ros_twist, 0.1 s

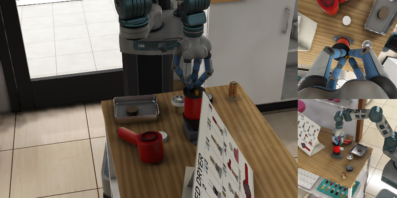R 613 155 185, 0 0 -100, -93 37 0, 18, tips 0 -18 157, 18 0 157, 0 19 157, -18 0 157. Base. Camera 1844 56 901, -84 -2 -53, -1 100 -3

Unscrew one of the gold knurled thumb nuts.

twist: {linear: {x: 0.000, y: 0.000, z: 0.000}, angular: {x: 0.00, y: 0.00, z: 0.00}}
gripper: {position: 0.023}
thumb: {thumb_x: 0.000, thumb_y: 0.009, thumb_z: -0.001}
index: {index_x: 0.000, index_y: 0.000, index_z: 0.000}
middle: {middle_x: 0.000, middle_y: -0.018, middle_z: -0.002}
ring: {ring_x: 0.000, ring_y: 0.000, ring_z: 0.000}
cmd_vel: {linear: {x: 0.000, y: 0.000}, angular: {z: 0.00}}
